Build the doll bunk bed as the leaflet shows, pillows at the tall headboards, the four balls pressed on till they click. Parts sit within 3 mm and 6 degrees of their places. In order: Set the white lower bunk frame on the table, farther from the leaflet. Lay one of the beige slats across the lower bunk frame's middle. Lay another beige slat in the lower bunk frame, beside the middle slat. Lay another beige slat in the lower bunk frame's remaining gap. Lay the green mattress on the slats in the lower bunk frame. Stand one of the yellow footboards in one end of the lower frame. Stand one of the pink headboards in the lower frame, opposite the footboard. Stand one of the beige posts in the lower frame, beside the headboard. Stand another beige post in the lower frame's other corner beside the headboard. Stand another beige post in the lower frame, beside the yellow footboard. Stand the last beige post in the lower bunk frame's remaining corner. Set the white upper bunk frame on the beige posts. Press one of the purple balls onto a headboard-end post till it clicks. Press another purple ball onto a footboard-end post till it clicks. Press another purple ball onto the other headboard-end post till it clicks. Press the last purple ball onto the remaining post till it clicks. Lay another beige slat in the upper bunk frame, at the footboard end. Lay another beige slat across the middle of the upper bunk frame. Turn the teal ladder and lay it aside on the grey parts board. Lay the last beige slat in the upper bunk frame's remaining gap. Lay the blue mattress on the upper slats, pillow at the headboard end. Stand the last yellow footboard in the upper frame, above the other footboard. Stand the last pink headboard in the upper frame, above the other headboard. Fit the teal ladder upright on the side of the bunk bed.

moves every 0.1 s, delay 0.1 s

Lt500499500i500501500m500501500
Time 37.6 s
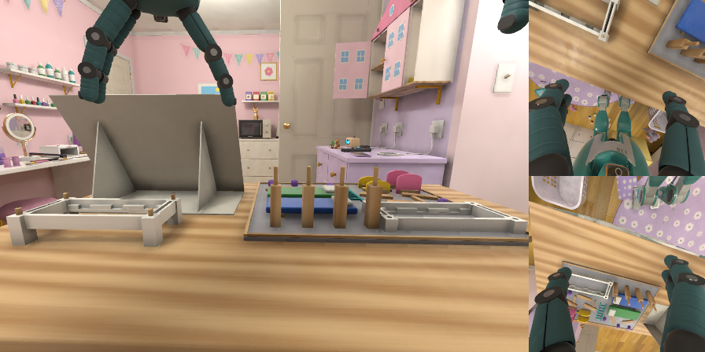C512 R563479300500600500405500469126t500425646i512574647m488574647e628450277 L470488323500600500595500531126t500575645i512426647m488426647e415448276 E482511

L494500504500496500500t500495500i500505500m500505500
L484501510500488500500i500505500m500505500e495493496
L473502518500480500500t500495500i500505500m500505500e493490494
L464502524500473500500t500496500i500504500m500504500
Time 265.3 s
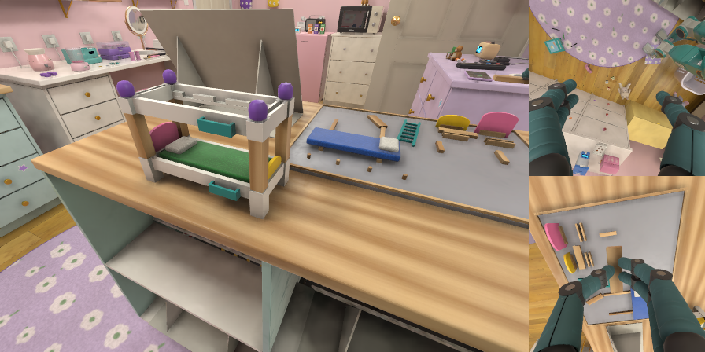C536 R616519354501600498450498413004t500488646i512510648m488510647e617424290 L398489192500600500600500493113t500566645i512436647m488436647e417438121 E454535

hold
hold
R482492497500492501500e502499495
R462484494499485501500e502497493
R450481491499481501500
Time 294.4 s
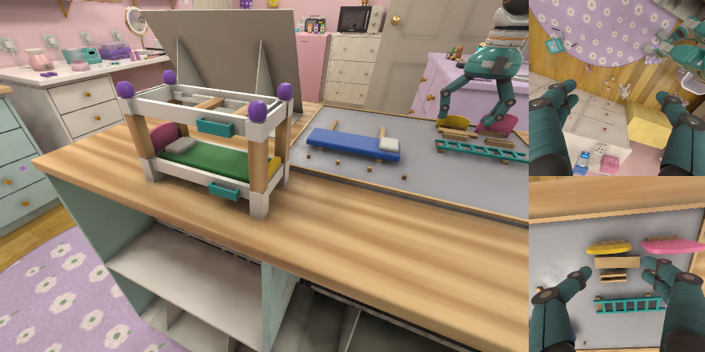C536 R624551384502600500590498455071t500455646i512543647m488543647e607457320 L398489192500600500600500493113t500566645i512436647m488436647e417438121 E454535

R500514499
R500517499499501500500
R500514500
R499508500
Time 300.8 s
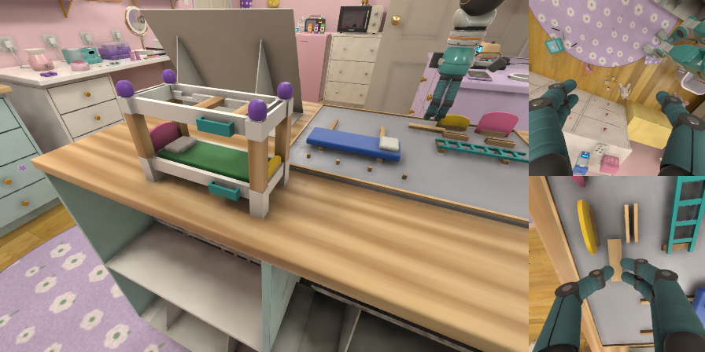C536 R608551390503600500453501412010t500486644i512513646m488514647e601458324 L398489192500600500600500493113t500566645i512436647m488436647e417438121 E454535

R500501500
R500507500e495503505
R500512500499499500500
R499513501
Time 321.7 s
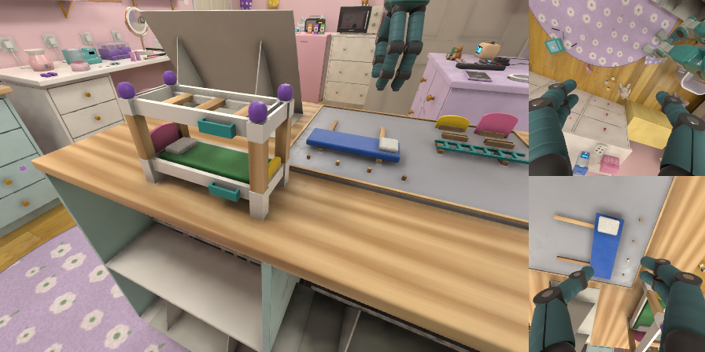C536 R552522356501600501485501401066t500458646i512541647m488541646e610441312 L398490192500600500600500493113t500566645i512436647m488436647e417439121 E454535

R526549504500514499500
R514544502500509499500
R505533501501505500500
R501518499
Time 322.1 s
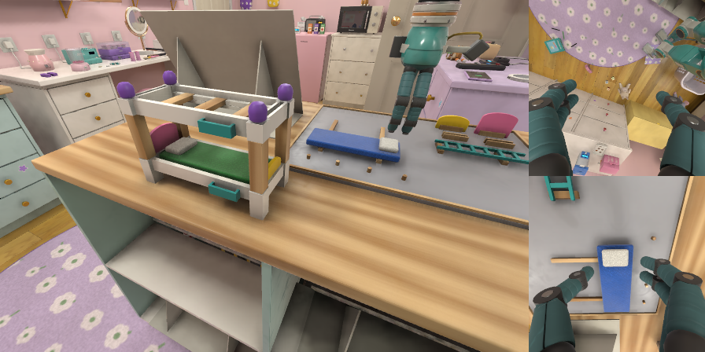C536 R567543358502600499461500408066t500458646i512541647m488541646e610443313 L398490192500600500600500493113t500566645i512436647m488436647e417439121 E454535

R500505500500501500500
hold
hold
R499506502
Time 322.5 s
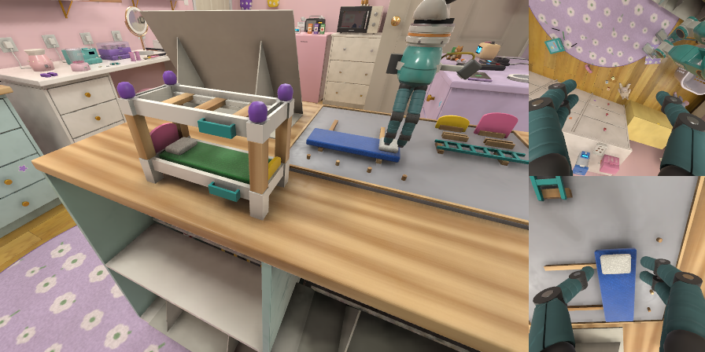C536 R567548357502600500458501409066t500458646i512541647m488541646e609445315 L398490192500600500600500493113t500566645i512436647m488436647e417439121 E454535

R498513503
R498515502
R499513500
hold
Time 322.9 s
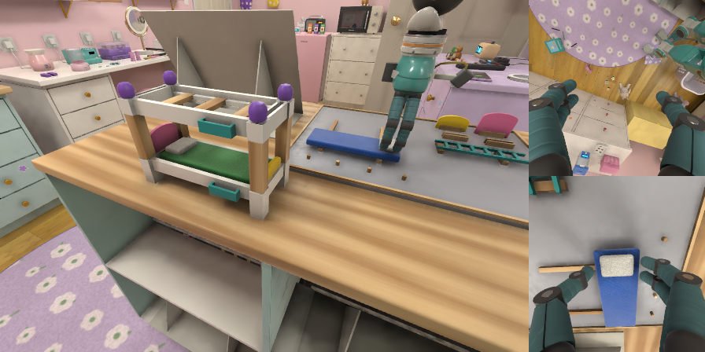C536 R567552358502600499458500409066t500458646i512541647m488541646e607447317 L398490192500600500600500493113t500566645i512436647m488436647e417439121 E454535

R500502500
hold
hold
Rt500505500i500495500m500495500
hold
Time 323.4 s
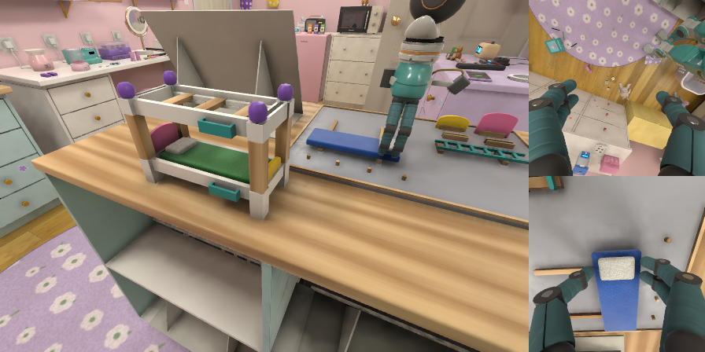C536 R567554358502600500458501409066t500458646i512541647m488541646e607448318 L398490192500600500600500493113t500566645i512436647m488436647e417439121 E454535

Rt500505500i500495500m500495500
Rt500505500i500495500m500495500
Rt500505500i500495500m500495500
Rt500505500i500495500m500495500
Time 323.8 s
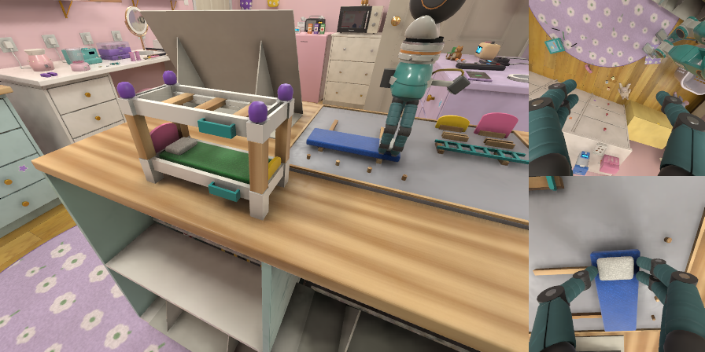C536 R567554358502600500459501409054t500464646i512535647m488535647e607448318 L398490192500600500600500493113t500566645i512436647m488436647e417439121 E454535

Rt500505499i500497500m500497500
Rt500512497i500491498m500491498
Rt500520495i500485497m500485497
Rt500521494i500484496m500484496
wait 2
R500488500
R500473500
R501456500
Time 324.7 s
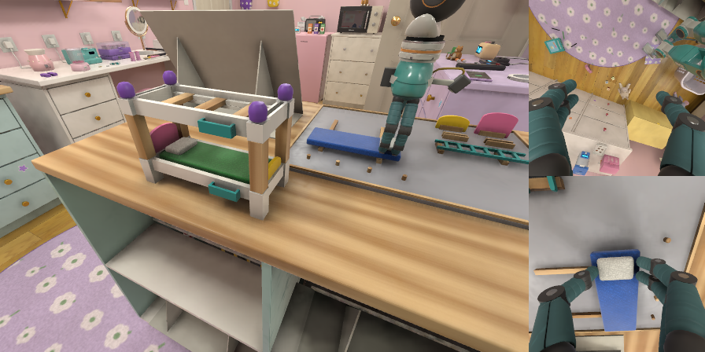C536 R567552358502600500459501409053t500465645i512535647m488535647e607447317 L398490192500600500600500493113t500566645i512436647m488436647e417439121 E454535

R500443499
R500437499e514488480
R498438499499497500500
R490447498499488500500
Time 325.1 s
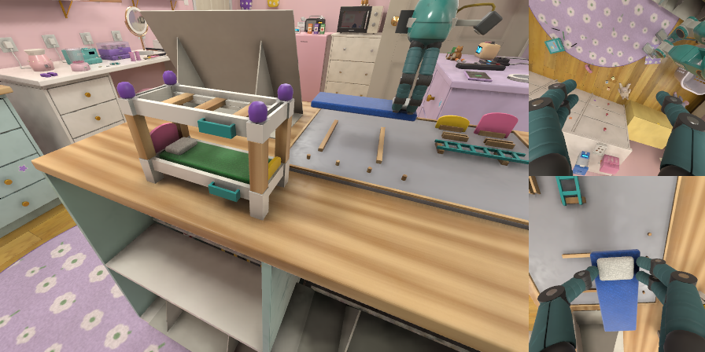C536 R567529358502600500458501409053t500465645i512535647m488535647e613440309 L398490192500600500600500493113t500566645i512436647m488436647e417439121 E454535

R483457498500481500500
R486475498500486500500
hold
hold
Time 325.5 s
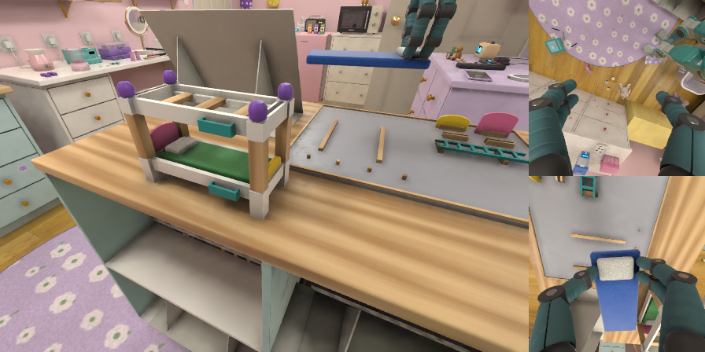C536 R562510358502600500476501403053t500465645i512535647m488535647e614439307 L398489192500600500600500493113t500566645i512436647m488436647e417438121 E454535

hold
hold
R486496499500488500500
R472493497500476500500
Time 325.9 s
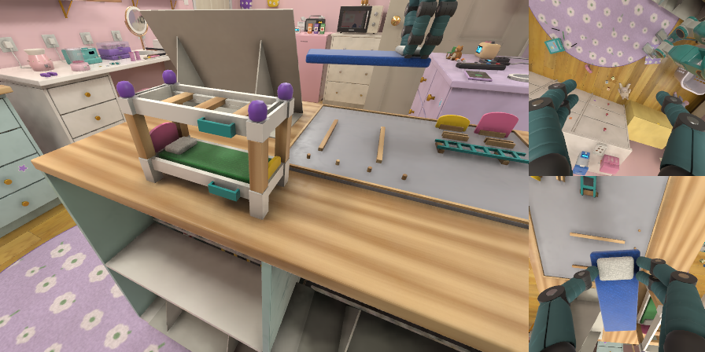C536 R561510358502600500477500403053t500465645i512535647m488535647e614439307 L398489192500600500600500493113t500566645i512436647m488436647e417438121 E454535

R465494496500470500500
R463496496500468500500
R462498495500467501500
R462499495500467501500
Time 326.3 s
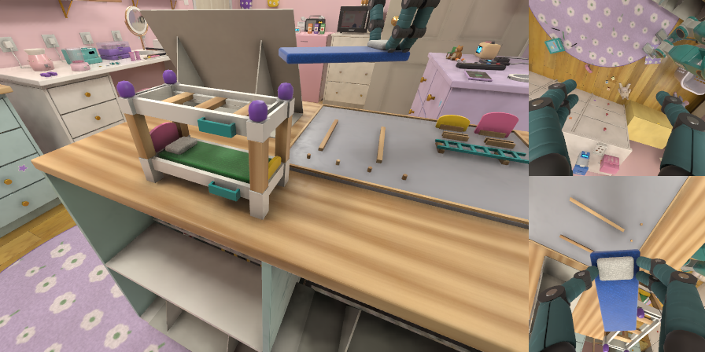C536 R548508356502600500518500402053t500465645i512535647m488535647e608441314 L398489192500600500600500493113t500566645i512436647m488436647e417438121 E454535

R462500495500467501500
R462500496500468501500
R462500496500467500500e473506519
R462499496501467500500e472504517
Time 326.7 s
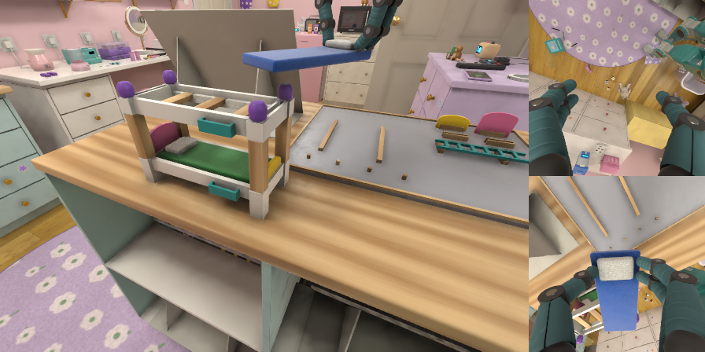C536 R531508354501600500563500422053t500465645i512535647m488535647e598444323 L398489192500600500600500493113t500566645i512436647m488436647e417438121 E454535

R461499495500467501500e470504516
R462500495500467501500
R462500496500467500500
R462500496500467500500
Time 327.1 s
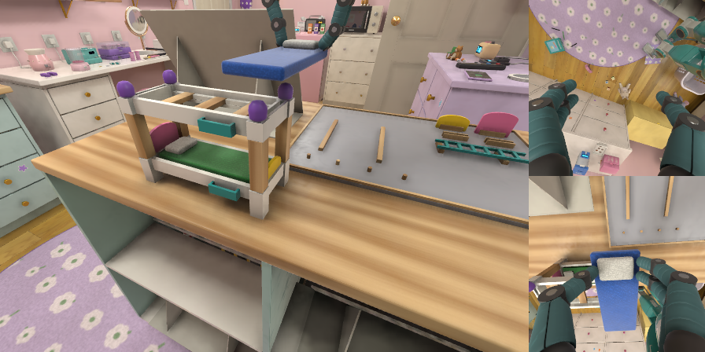C536 R514508352500600500592500462053t500465645i512535647m488535647e585446330 L398489192500600500600500493113t500566645i512436647m488436647e417438121 E454535

R461500495500467500500
R462500495500467500500
R462499495500467500500
R462499496500467500500
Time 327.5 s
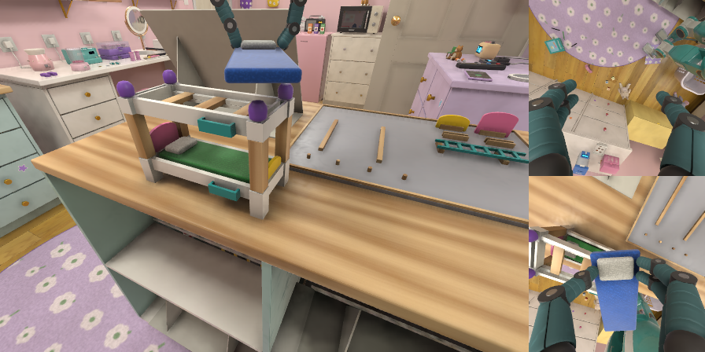C536 R498508350501600500599499510053t500465645i512535647m488535647e570449335 L398489192500600500600500493113t500566645i512436647m488436647e417438121 E454535

R461500496501467501500
R461500495501467500500e462502500
R462500495500467500500e461501498
R462500495500467500500
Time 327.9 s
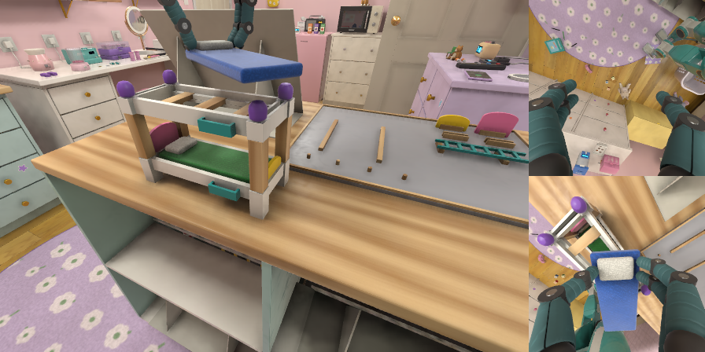C536 R481508349502600500583499556053t500465645i512535647m488535647e554452336 L398490192500600500600500493113t500566645i512436647m488436647e417438121 E454535

R463509496500468500500
R466514497501470500500
R480521498501481500500
R494524499
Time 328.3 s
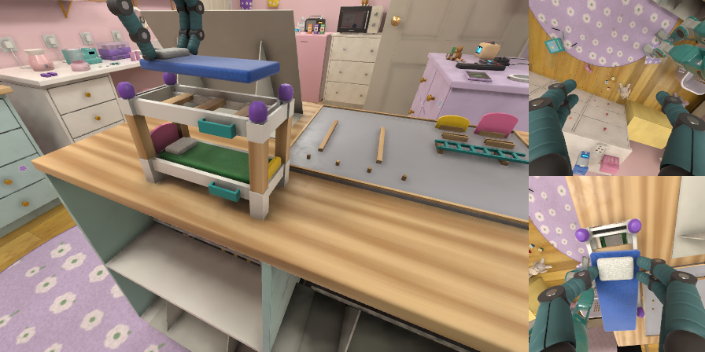C536 R465512347502600500547499588053t500465645i512535647m488535647e537455334 L398490192500600500600500493113t500566645i512436647m488436647e417439121 E454535

R500517500500499501500
hold
hold
hold
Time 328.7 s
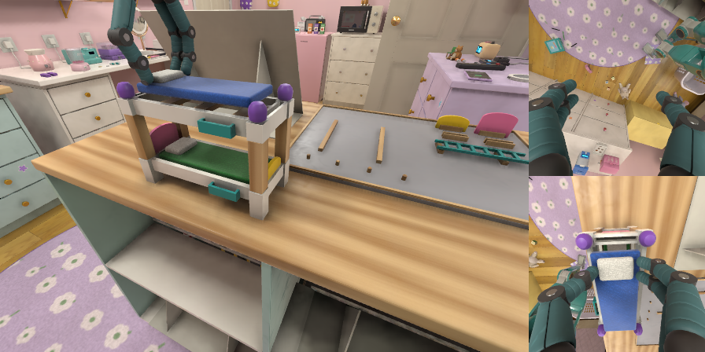C536 R463518347502600501542499591053t500465645i512535647m488535647e536458334 L398490192500600500600500493113t500566645i512436647m488436647e417439121 E454535

R501504501500501500500
R501508502
R501510502501501500500
R500508501
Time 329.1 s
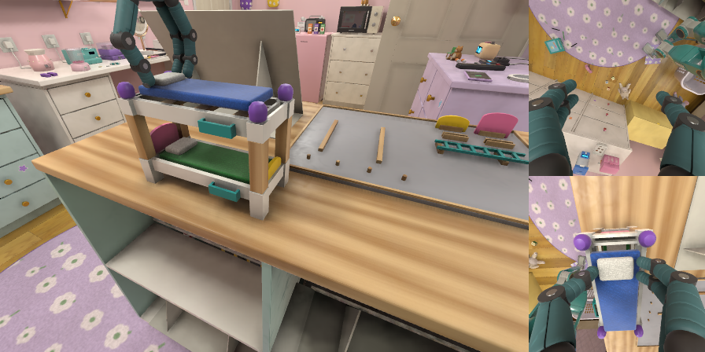C536 R464520347502600501543499591053t500465645i512535647m488535647e536459335 L398490192500600500600500493113t500566645i512436647m488436647e417439121 E454535

R500506500
hold
R500501500
hold
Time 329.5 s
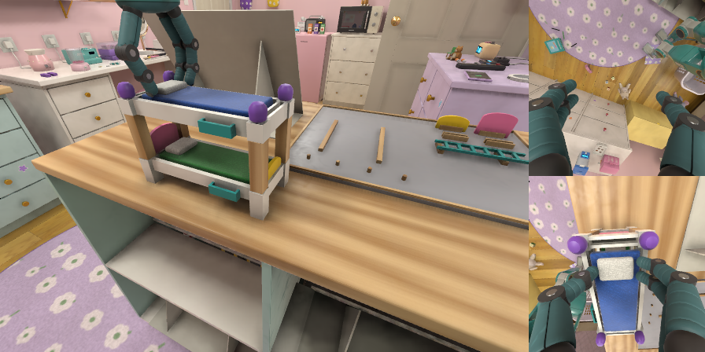C536 R464523347502600502543498590053t500465645i512535647m488535647e536460335 L398490192500600500600500493113t500566645i512436647m488436647e417439121 E454535

hold
Rt500518495i500485497m500485497
R500499500t500509498i500493499m500493499
Rt500498500i500502500m500502500
Rt500494500i500505500m500505500
R500499500t500493500i500506500m500506500
Ri500504500m500504500
R500498500t500498500m500501500
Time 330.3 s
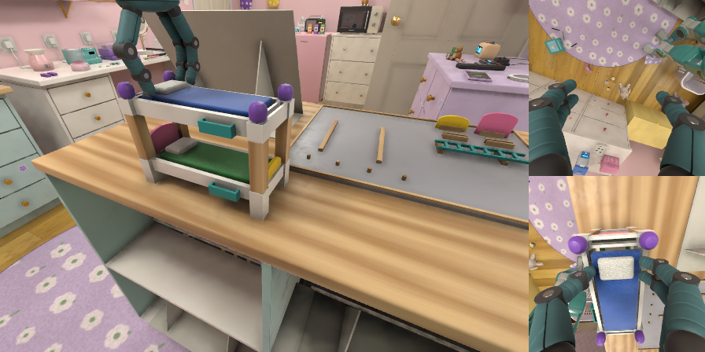C536 R464522347502600502543498590063t500460645i512540647m488540647e536460335 L398490192500600500600500493113t500566645i512436647m488436647e417439121 E454535

R500489500
R500481500
R500486500
R500496499
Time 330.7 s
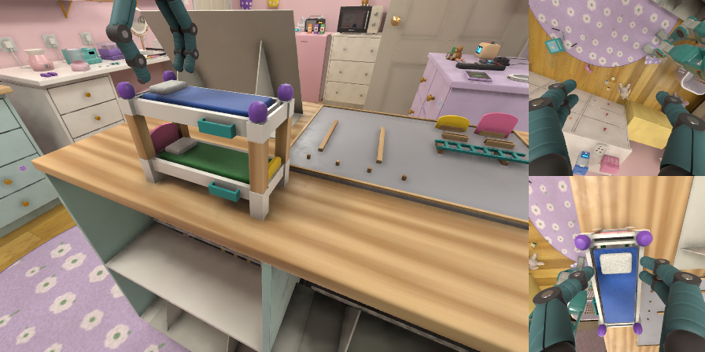C536 R464518347501600502543498590064t500459645i512540647m488540647e536458334 L398490192500600500600500493113t500566645i512436647m488436647e417439121 E454535

hold
R500500500
R502499500t500504500i500496500m500496500
R508494502499504500500t500512500i500488500m500488500
R517490505499510500500t500512500i500488500m500488500
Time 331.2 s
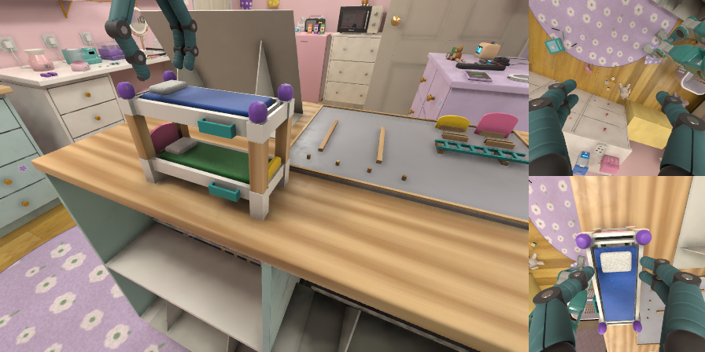C536 R464517347502600502543498590063t500459645i512540647m488539647e537457335 L398490192500600500600500493113t500566645i512436647m488436647e417439121 E454535

R533492510500519500500t500512500i500488500m500488500
R546497513500525500500t500512500i500487500m500487500
R553500515500529501500t500502499i500497499m500497499
R555501516499530500500t500509498i500493498m500493498
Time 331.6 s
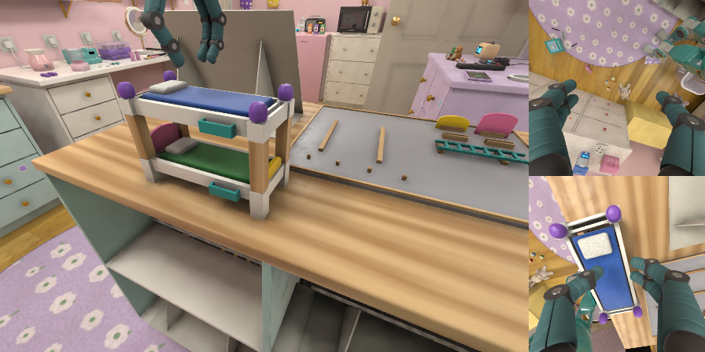C536 R477514351502600501564498577033t500475645i512525647m488525647e549455336 L398490192500600500600500493113t500566645i512436647m488436647e417439121 E454535

R555501516499530500500t500502500i500498500m500499500
R555500515500530500500t500507499i500494499m500494499
R554500515500530500500t500500501i500499501m500499501
R554500516499530500500t500503499i500497499m500497499e542488487
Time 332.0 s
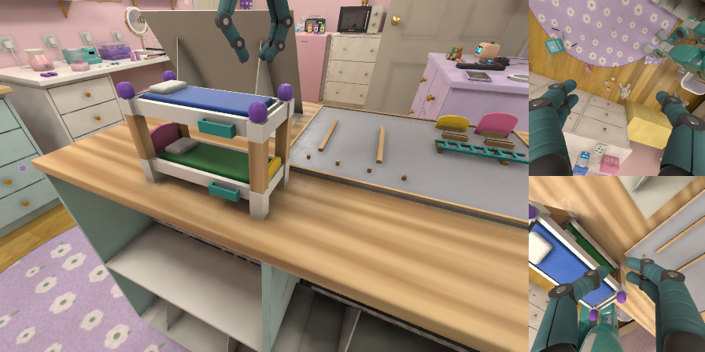C536 R501514357501600501591499540023t500480645i512520646m488520646e572453335 L398490192500600500600500493113t500566645i512436647m488436647e417439121 E454535

R554500516499530500500t500510497i500492498m500492498
R555501515500530500500t500502500i500498500m500498500
R554500515500529500500t500506499i500495499m500495499
R555500516500529500500t500494503i500504502m500504502
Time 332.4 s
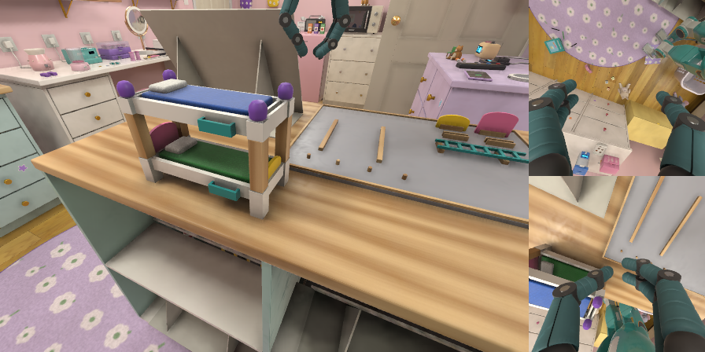C536 R525513364501600500600499496010t500487643i512514645m488514645e590448328 L398489192500600500600500493113t500566645i512436647m488436647e417438121 E454535

R554500516500530500500
R554501516500530500500i500504501m500504501
R554501516500529500500t500498500
R555500516500530500500
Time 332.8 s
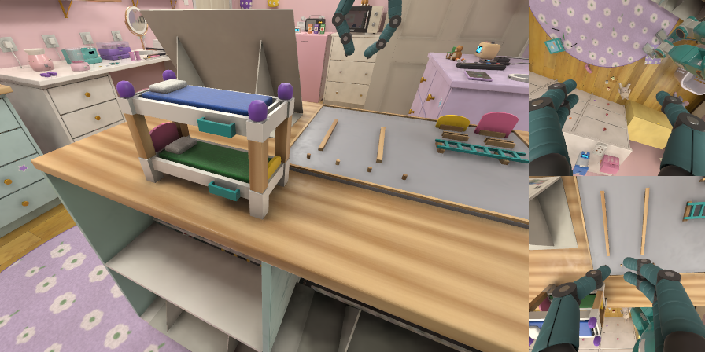C536 R548513371500600501588500453019t500482646i512517647m488517647e602444320 L398489192500600500600500493113t500566645i512436647m488436647e417438121 E454535

R555500516500530499500
R555501516500530499500
R554502516500530500500
R554503516500530500500
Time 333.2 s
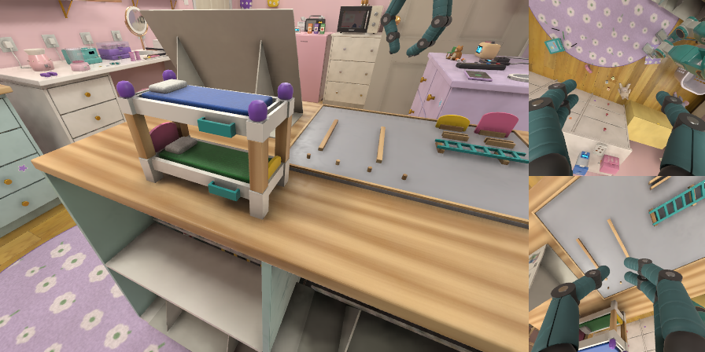C536 R569513377501600500564500423020t500481645i512518646m488518646e609441314 L398489192500600500600500493113t500566645i512436647m488436647e417438121 E454535

R554506516500529500500
R554510516500529499500
R553514516500529499500
R551519515500529499500
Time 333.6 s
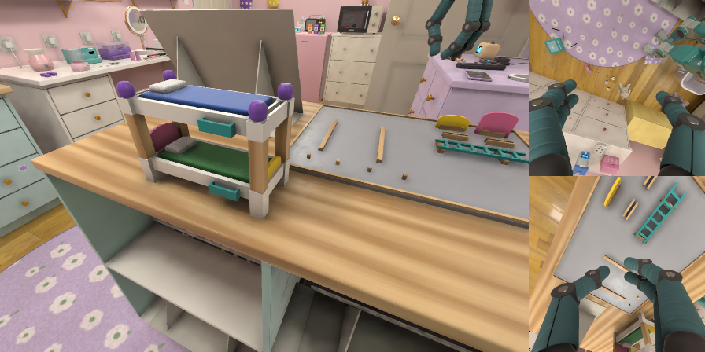C536 R596516384501600500518500402020t500481645i512518646m488518646e610441312 L398489192500600500600500493113t500566645i512436647m488436647e417438121 E454535

R548527515501527499500
R543535513501525500500
R535544511500522500500
R525549509500517499500
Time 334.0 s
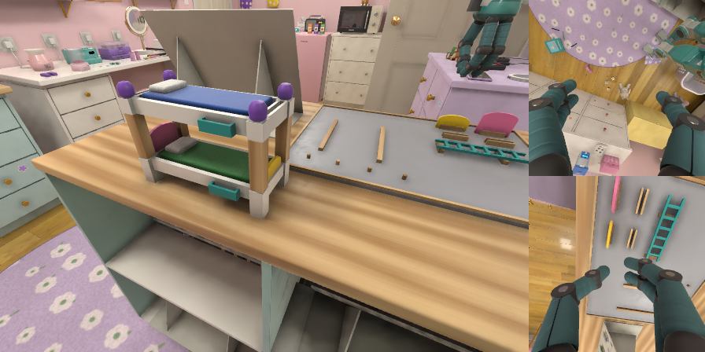C536 R617527390502600500478500403020t500481645i512518646m488518646e606449318 L398489192500600500600500493113t500566645i512436647m488436647e417438121 E454535

R514545505500511499500e485532515
R506533502501507499500
R501516501
R501505500
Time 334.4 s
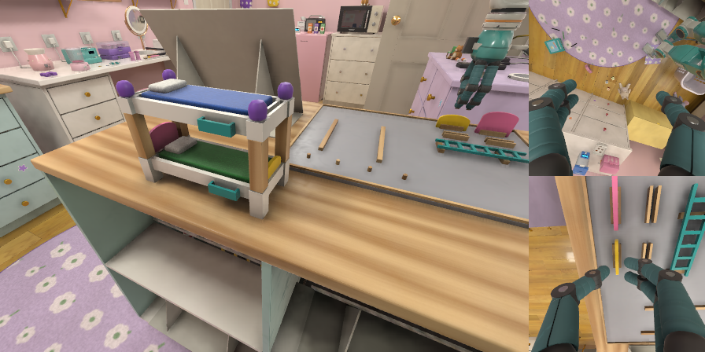C536 R624545392502600499460500409020t500481645i512518646m488518646e600462325 L398489192500600500600500493113t500566645i512436647m488436647e417438121 E454535

hold
hold
R499507500
R499512500499500500500
